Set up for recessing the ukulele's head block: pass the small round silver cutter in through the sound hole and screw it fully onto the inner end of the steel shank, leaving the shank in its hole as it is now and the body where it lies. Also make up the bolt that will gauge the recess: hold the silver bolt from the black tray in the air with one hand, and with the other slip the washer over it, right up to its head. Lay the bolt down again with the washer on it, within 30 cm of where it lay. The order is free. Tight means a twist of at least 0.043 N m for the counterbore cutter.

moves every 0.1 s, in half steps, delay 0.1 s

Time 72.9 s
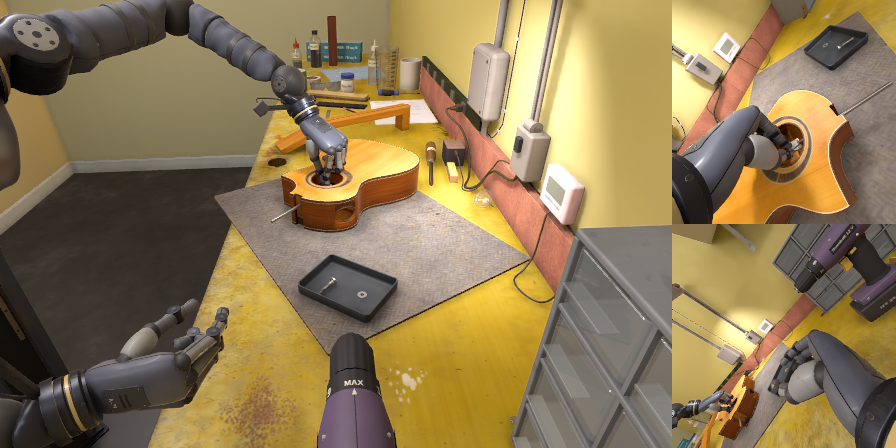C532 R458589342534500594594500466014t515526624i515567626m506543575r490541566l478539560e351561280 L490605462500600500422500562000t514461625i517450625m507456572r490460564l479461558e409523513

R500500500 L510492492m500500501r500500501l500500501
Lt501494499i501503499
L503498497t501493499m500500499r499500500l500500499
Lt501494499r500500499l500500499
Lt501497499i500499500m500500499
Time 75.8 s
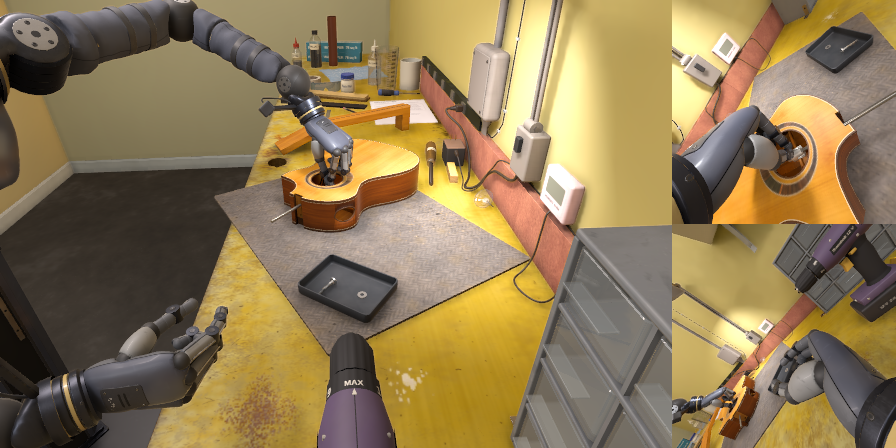C532 R458588342534500594594500466014t515526624i515567626m506543575r490541566l478539560e351561280 L493605460500600500422500562000t514462625i518450625m507456574r490460566l478461560e412526511

L488510512t501493498i500503498m500500499r500500499l501500499
L486506511t501496499i500499500m500500498r500500498
L490500508r500500499
L495494506t501494499i500504499
L503492499m500500499r500499499l500500499
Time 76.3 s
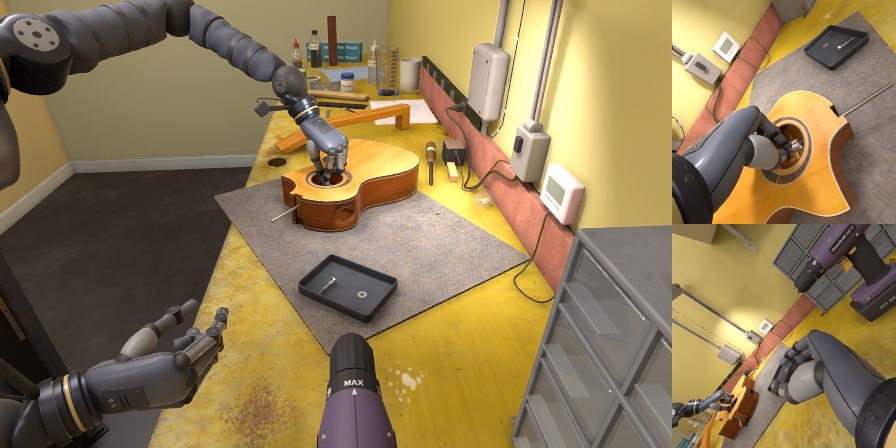C532 R458589342534500594594500466014t515526624i515567626m506543575r490541566l478539560e351561280 L491605462500600500422500562000t514461625i517449625m507456573r490460565l479461559e410524512

L510492492t501496499i499500500
L515498487t501494499i500501500
L514504489i500503499
L508510493i501504499
L500512500
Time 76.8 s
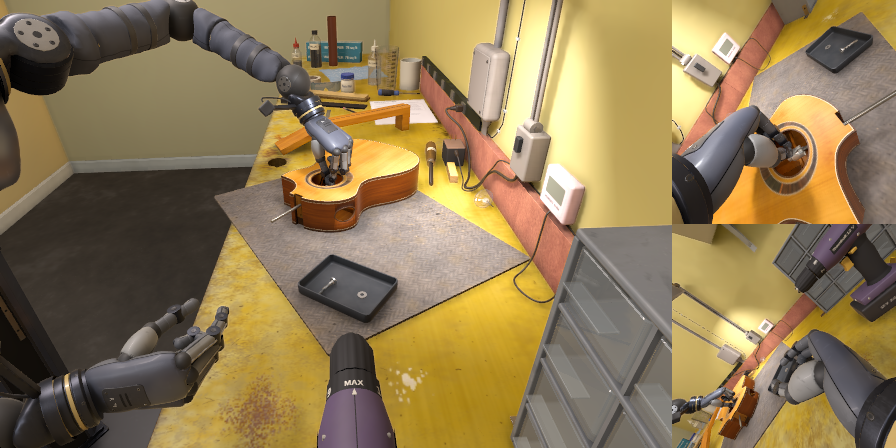C532 R458588342534500594594500466014t515526624i515567626m506543575r490541566l478539560e351561280 L494604460500600500422500562000t514459625i516448626m507456572r490459564l479461558e411526512

L493514506
L489516510i500503499
L486514511t501497499
L486508511t502495498i501506498
L490500508t502497498i501503499
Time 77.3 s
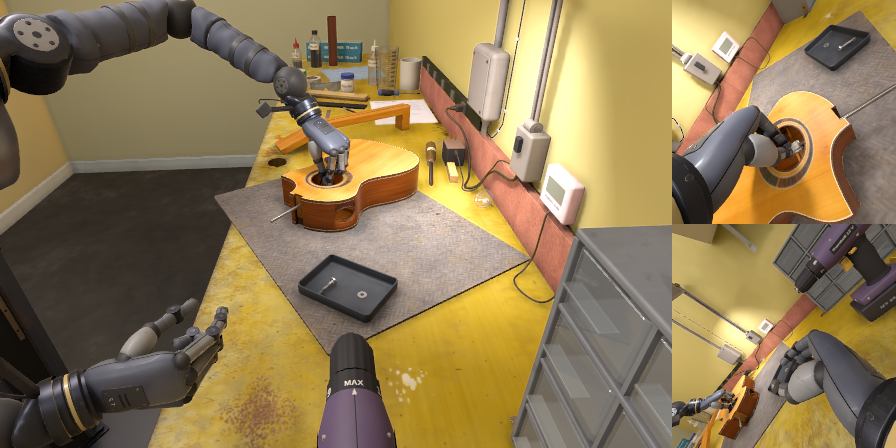C532 R458589342534500594594500466014t515526624i515567626m506543575r490541566l478539560e351561280 L492605461500600500422500562000t513459625i517448626m507456572r490459564l479461558e410525512

L495494506t502494498i501506498
L503492499t501496499i500502499
L510492492t501496500i499500500m500500501r500500501l500500501
L515498487t501496499
L514504489m500500502r500501502
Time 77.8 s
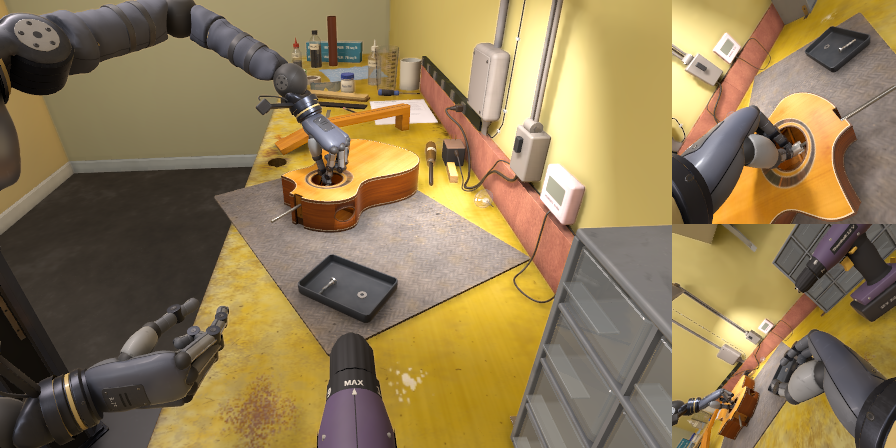C532 R458588342534500594594500466014t515526624i515567626m506543575r490541566l478539560e351561280 L492604461500600500422500562000t514461625i517449625m507456572r490459564l479461558e410524512

L508510493t501494498i500503499r500500501
L500512500i501504499m499500500r499500500
L493514506m500500498r500500499l500500499
L489514510t502495499
L488512512t502494499i501506498r500500498
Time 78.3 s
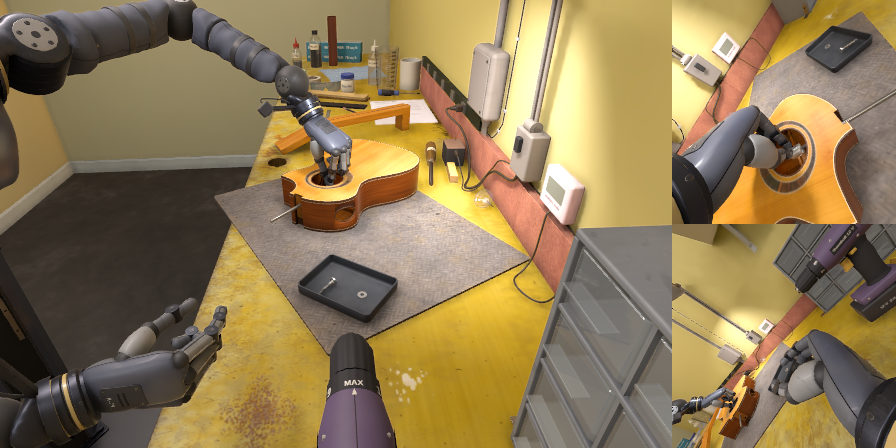C532 R458588342534500594594500466014t515526624i515567626m506543575r490541566l478539560e351561280 L492605461500600500422500562000t514459625i517449626m506456572r490460565l479461558e411525512

L486506511m500500499l500500499
L487500509t501495499i500504499
L493494506i500507498
L503494497
L513494491t502496499i501503499
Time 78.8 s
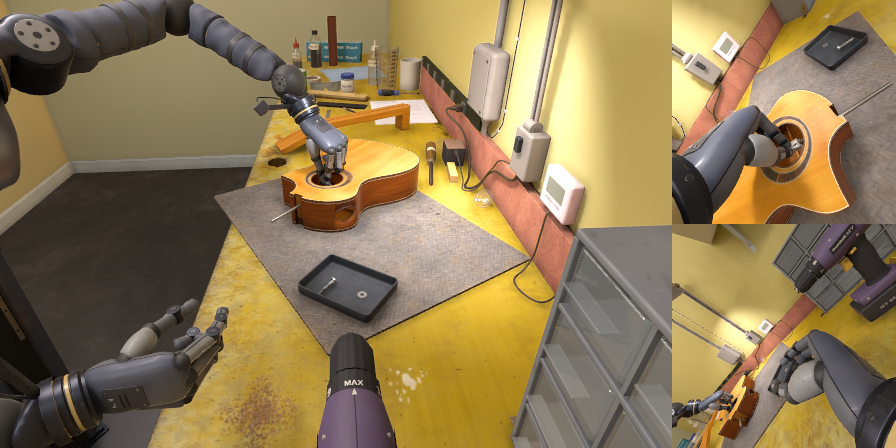C532 R458588342534500594594500466014t515526624i515567626m506543575r490541566l478539560e351561280 L491604462500600500422500562000t514459625i517448626m506456571r490460563l478460557e410524512

L514498489m500500501r500500501
L513504491i501503499l501500501
L508508493i500505499
L500512500t501495498
L493514506i500504499m500500499r500500499
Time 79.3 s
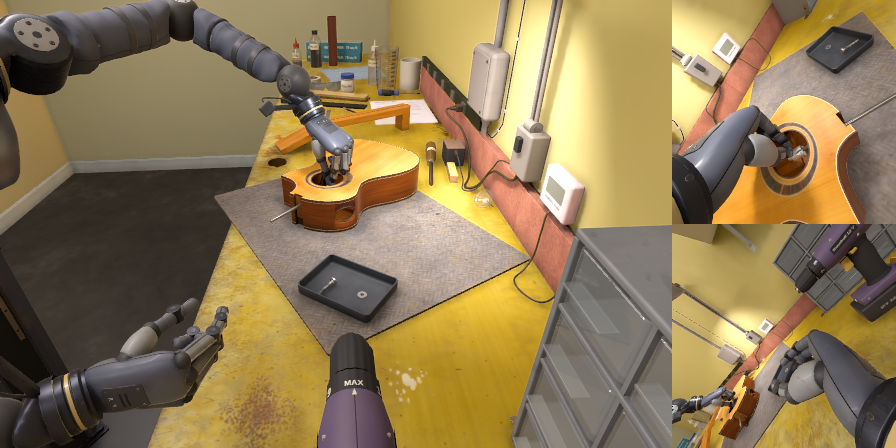C532 R458588342534500594594500466014t515526624i515567626m506543575r490541566l478539560e351561280 L494604460500600500422500562000t514459625i517448626m506456572r490460564l479461558e412526511

L489516510t501496499m500501500r500499500
L486512511t501494498i501506498m500501500r500499500
L486506511r500500499l500500499
L490500508t502496499i501504499m500499500r500500499
L494494504t501495499i501507498m500499499
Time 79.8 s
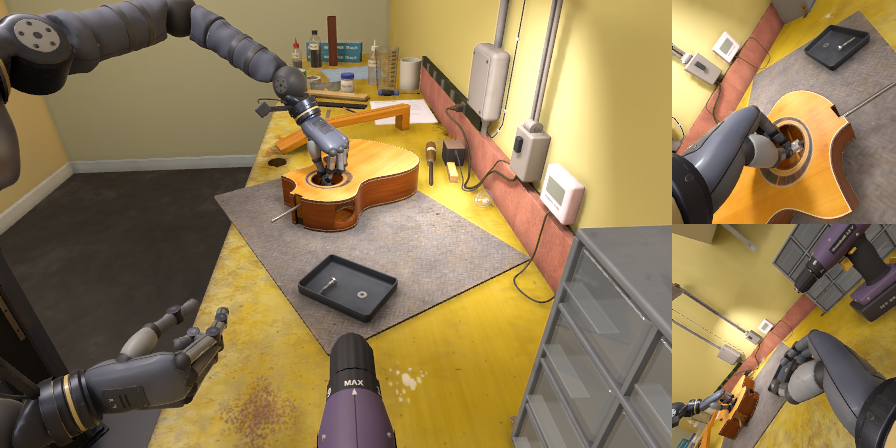C532 R458589342534500594594500466014t515526624i515567626m506543575r490541566l478539560e351561280 L491605462500600500422500562000t514459625i516448626m506457572r490459563l479460557e410524512

L501492498
L510494492i500504499
L517498488
L514504489t502495498m500500501r500500501l500500501
L507510494
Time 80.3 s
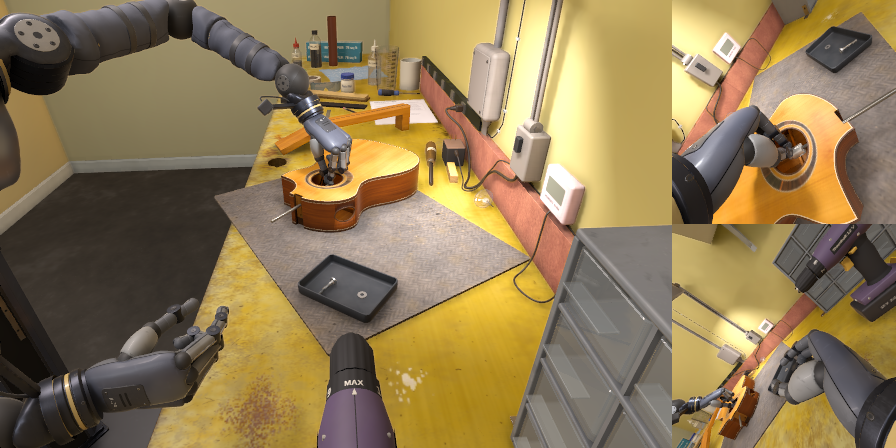C532 R458588342534500594594500466014t515526624i515567626m506543575r490541566l478539560e351561280 L493604460500600500422500562000t514459625i517449626m506456571r490459563l479460557e411525512

L500512500
L493514506t501494499
L489514510l500500499
L485514513t502495499i501503499m500500499r500500499
L486508511i501506498
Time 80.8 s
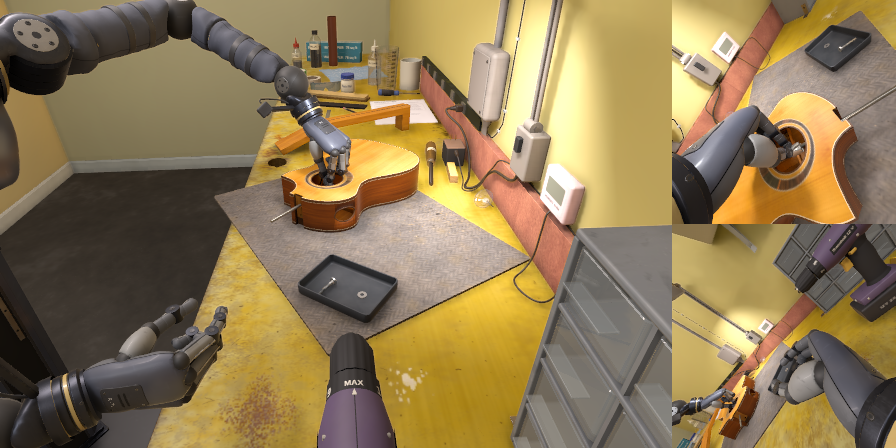C532 R458588342534500594594500466014t515526624i515567626m506543575r490541566l478539560e351561280 L492605461500600500422500562000t514459625i517448626m506456572r490459564l478460558e411525512

L490500508t501496498i500503499
L494494504t501494498i501506498m500500501
L503492499t501496499i500502500m500500501
L510492492t501496499i500501500r500500501l501500501
Lt501495499i500501500m500500501r500500502
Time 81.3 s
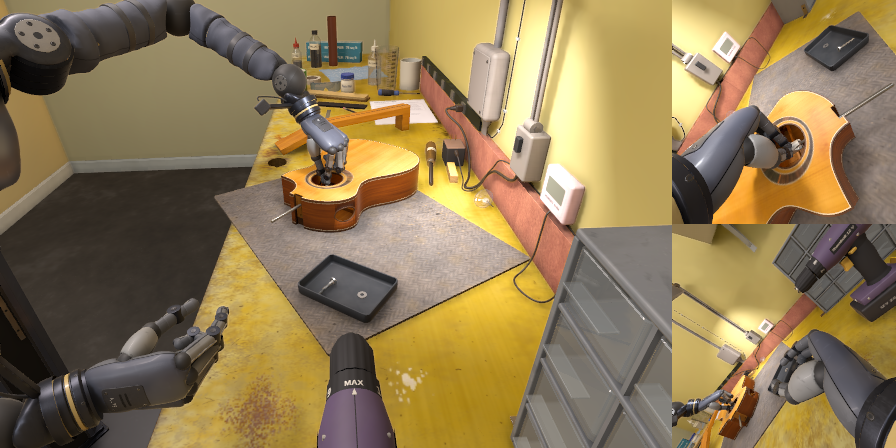C532 R458588342534500594594500466014t515526624i515567626m506543575r490541566l478539560e351561280 L491604462500600500422500562000t514460625i517449626m506456572r490459563l478460557e410523512

L503498497t502494499i501504499r500500501
Lm500500499
Lt501495499m500500499r500500499
Lt501496499i500503499
Lm500500501
Lr500500501
L501500498t501497498i500502499
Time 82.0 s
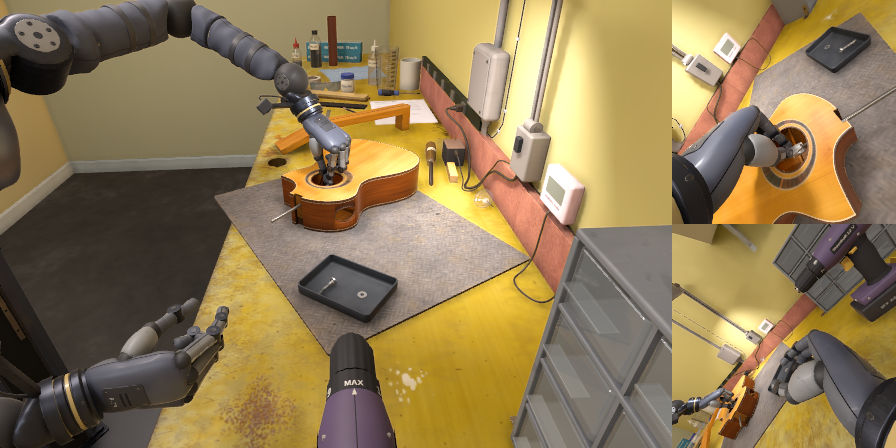C532 R458588342534500594594500466014t515526624i515567626m506543575r490541566l478539560e351561280 L492604461500600500422500562000t514459625i517449626m506456572r490460564l479460558e410524512

L507504494
L510508492i500501500m500500501l500500501
L505512494t501497499i500498500
L499512502t501496499i500499500r500500501
L493514506t501494499i500501500r499500500
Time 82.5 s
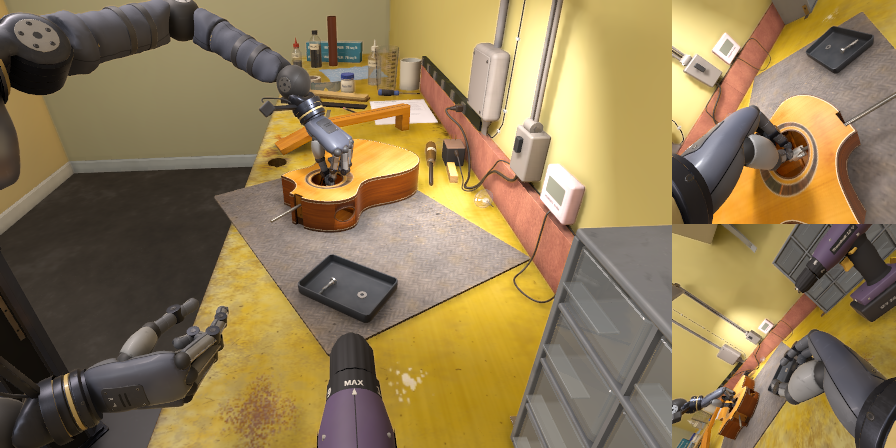C532 R458588342534500594594500466014t515526624i515567626m506543575r490541566l478539560e351561280 L494605460500600500422500562000t514461625i517450625m506456573r490460565l479461559e412526511

L489514510t501496499i500499500
L486510511t502493498i501504498m500500499r500500499l500500499
L486504511i501506498m500500498r500500498l500500498
L490498507i501504499
L497494503i501508498m500500498r500500498
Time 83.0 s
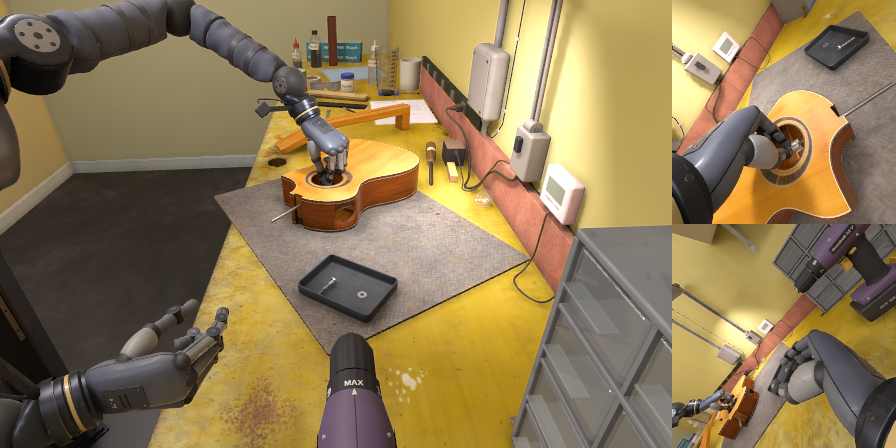C532 R458589342534500594594500466014t515526624i515567626m506543575r490541566l478539560e351561280 L491605462500600500422500562000t514458624i517446626m506456572r490460564l479460558e410524512

L503492497t501495499
L512492492i500505498
L517498488
L512506488t501495499
L505510494t501497499i500500501m500500501r500500501l500500501
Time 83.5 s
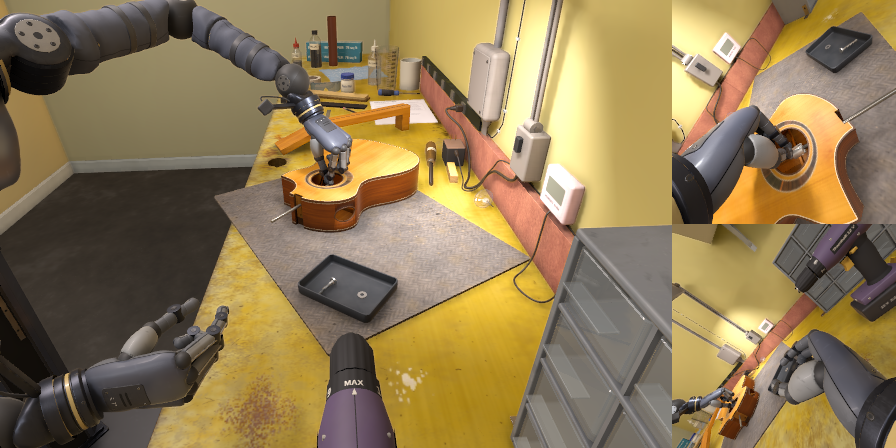C532 R458588342534500594594500466014t515526624i515567626m506543575r490541566l478539560e351561280 L493604460500600500422500562000t514460625i517450625m506456570r490460563l479460557e411525512

L499512502m500500502r500500502
L492514507t501494499i500501500m500500503r500500502l500500502
L489514510t502494499i501504499m500500501r500500501l501500500
L486512511m500500499r500500499
L487506509i501508498m500500498
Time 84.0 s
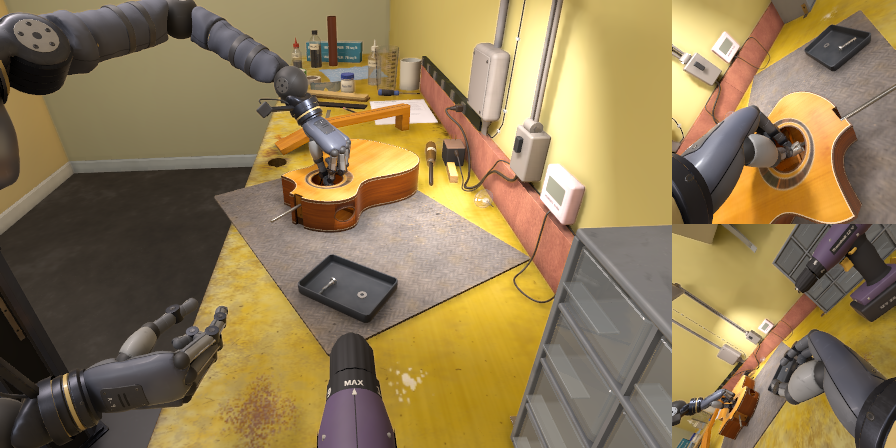C532 R458588342534500594594500466014t515526624i515567626m506543575r490541566l478539560e351561280 L492605461500600500422500562000t514458625i517447626m506456573r490460565l479461558e411525512

L490498507t501497499i500505498l500500499
L497494503
L503492497t501496499i501506498
L513494491t501498499i500499500m500500501r500500501l500500501
L515500487t501497499i500499500m500500502
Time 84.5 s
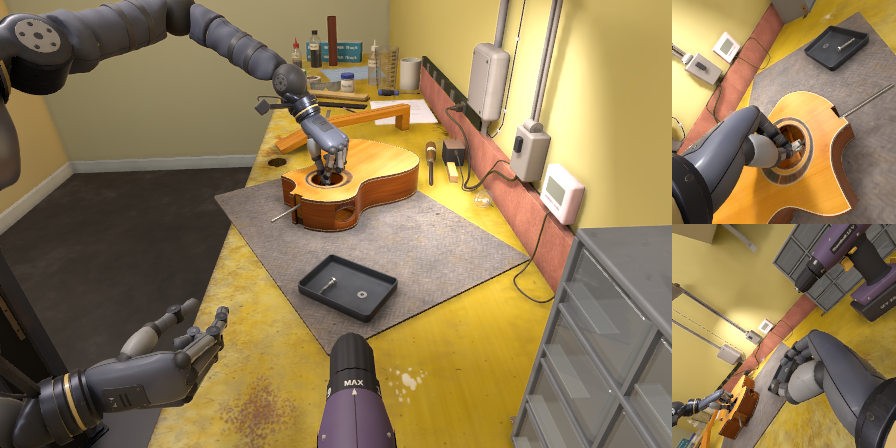C532 R458588342534500594594500466014t515526624i515567626m506543575r490541566l478539560e351561280 L491604461500600500422500562000t514460625i517450625m506456571r490460563l479461557e410523512

L511506490r500500502l500500502
L506510496m500500502
L499512502m500500501
L493514506
L490514508t502492498i501505498m500500499l501500499
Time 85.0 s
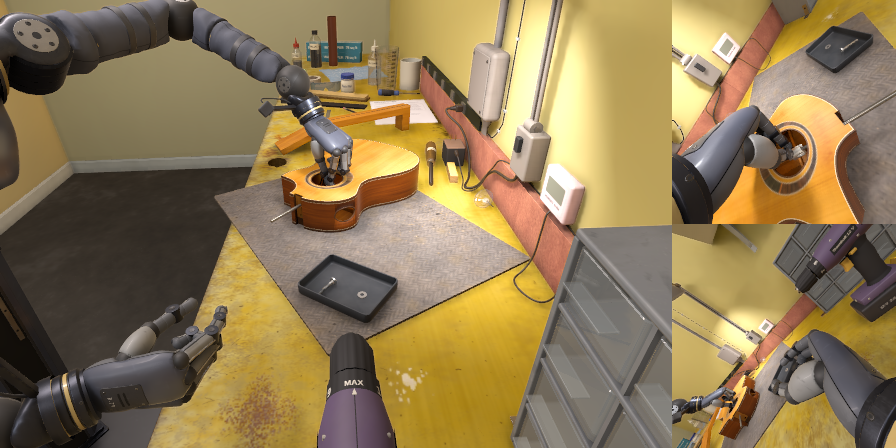C532 R458588342534500594594500466014t515526624i515567626m506543575r490541566l478539560e351561280 L493605460500600500422500562000t514461625i517450625m506456574r490460565l478461559e412526511

L488510512t502492498m500500498r500500498
L486506511t501497499i499498500l500500498
L488498508t501493498i500503499r500500499l500500499
L494494504r500500499
L505492498t502496499i500499500
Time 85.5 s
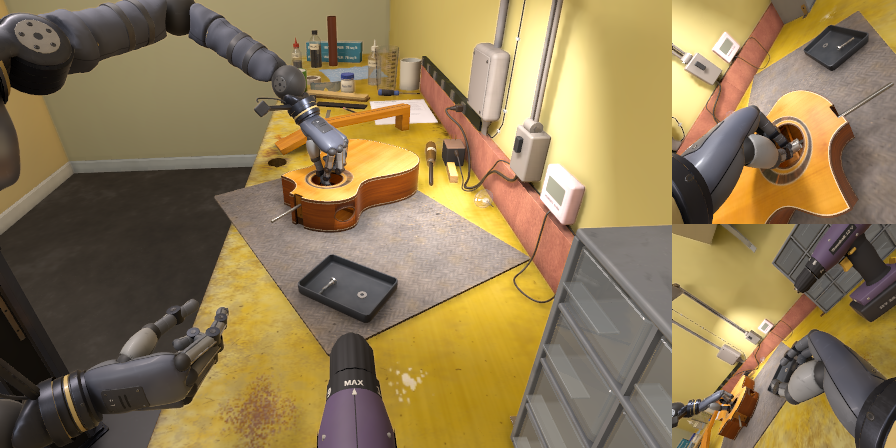C532 R458589342534500594594500466014t515526624i515567626m506543575r490541566l478539560e351561280 L491605462500600500422500562000t513461625i517451625m506456572r490460564l479461557e410523512

L513494491t502496499m500500501r500500501l500500501
L515500487m500500502r500500502
L511506490l500500502
L507510494
L499512502r500500501
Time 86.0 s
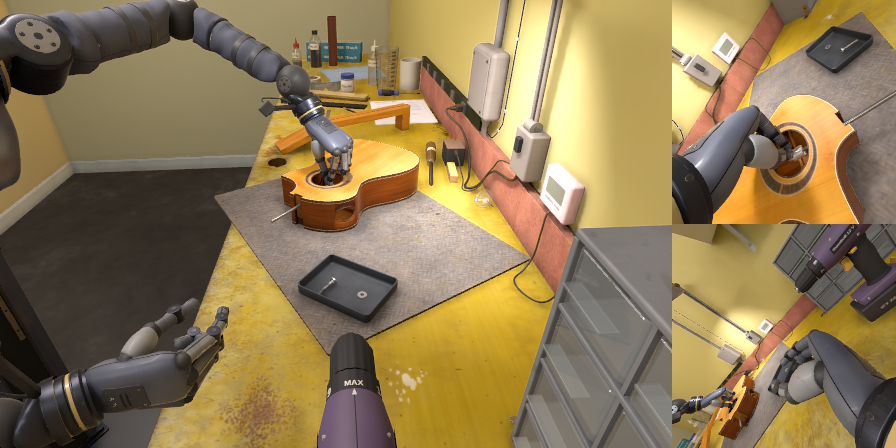C532 R458588342534500594594500466014t515526624i515567626m506543575r490541566l478539560e351561280 L494605460500600500422500562000t513462625i517451625m506456573r490460565l478461559e412526511

L492514507
L489514510t502491498i501504499
L486510511m500500499r500500498l501500499
L486504511t501496499i499499500r500500499
L490498508t501493498i500505498
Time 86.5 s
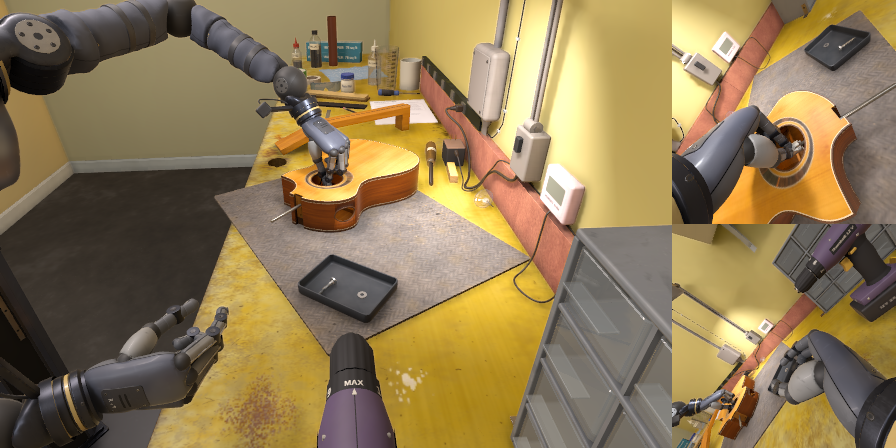C532 R458589342534500594594500466014t515526624i515567626m506543575r490541566l478539560e351561280 L491605461500600500422500562000t514460625i517449625m506456573r490460565l479461559e410524512

L497494503m500500499r500499499l500500499
L506492496t502497499i500501500m500500499
L511494490t502496499i500499500m500501500
L514500489m500500501r500500501l500500501
L513504491t502495499i500501500
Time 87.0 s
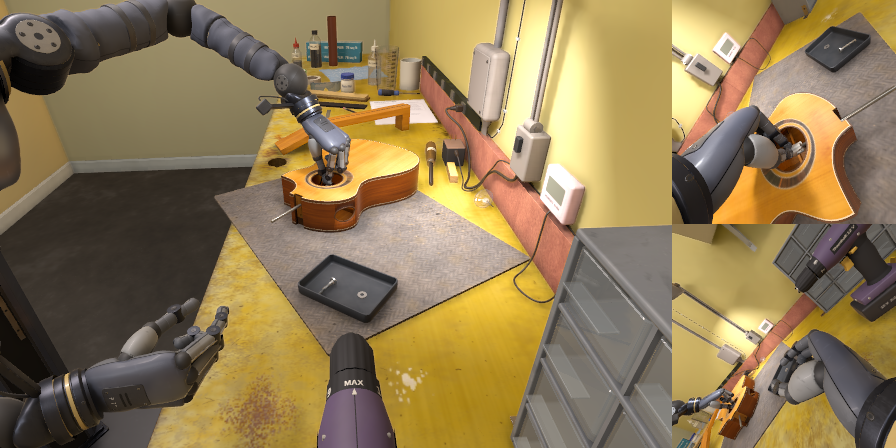C532 R458588342534500594594500466014t515526624i515567626m506543575r490541566l478539560e351561280 L492604461500600500422500562000t513461625i517450625m506457572r490459564l479461558e410524512

L507510494t502496499i500499500m500500501
L497512501m500500501r500500501
L491514505t502493498i501503499
L488514508m500500498r500500499l500500499
L487510509t502493499i501507498r500500498l500500498
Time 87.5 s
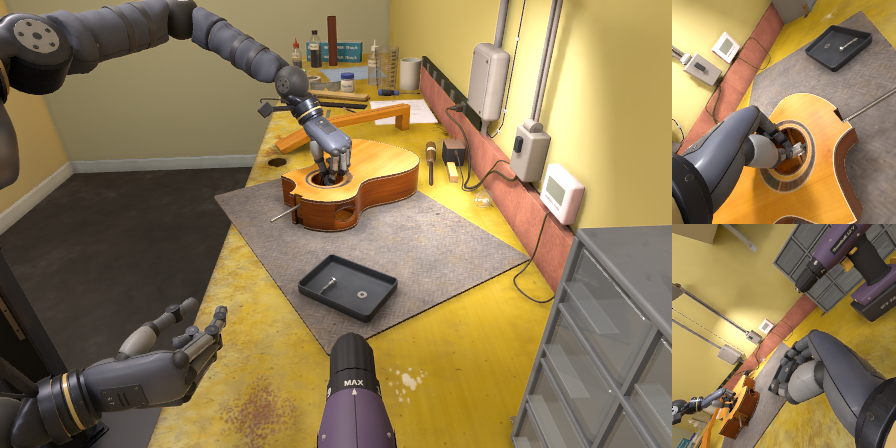C532 R458588342534500594594500466014t515526624i515567626m506543575r490541566l478539560e351561280 L492605461500600500422500562000t513459625i517448626m506456573r490459565l479461559e411525512

L486504511t502495499i500505499m500500497
L490498508i500507498r500500498
L497494503i501507498
L505494498
L510494493t501497499i500502499
